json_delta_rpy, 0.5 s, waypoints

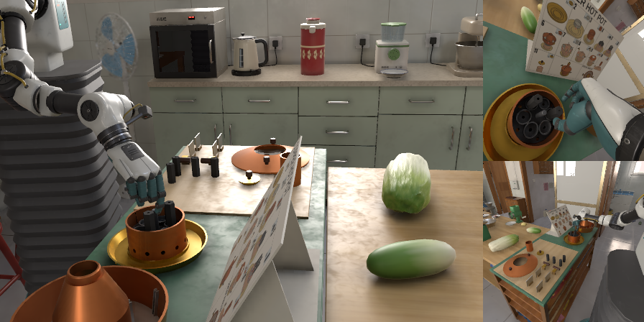R 438 -687 127, 1 1 -100, 76 -65 0, 26, tips 15 18 124, 15 75 125, 6 44 74, -10 40 66, -21 39 58. Base. Camera 654 -1599 567, -2 93 -36, 100 0 -4

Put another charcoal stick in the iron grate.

{"arm": {"position": {"x": 29.0, "y": 173.3, "z": 30.5}, "rotation": {"roll": -0.7, "pitch": 0.0, "yaw": 28.8}, "thumb": {"thumb_x": 0.0, "thumb_y": -0.4, "thumb_z": 0.0}, "index": {"index_x": 0.2, "index_y": 0.3, "index_z": 0.2}, "middle": {"middle_x": 0.0, "middle_y": 0.0, "middle_z": 0.2}, "ring": {"ring_x": 0.0, "ring_y": 0.1, "ring_z": 0.0}, "little": {"little_x": 0.4, "little_y": 0.0, "little_z": 1.1}}, "base": {"forward": 0.0, "left": 0.1, "turn_left": 0.0}}
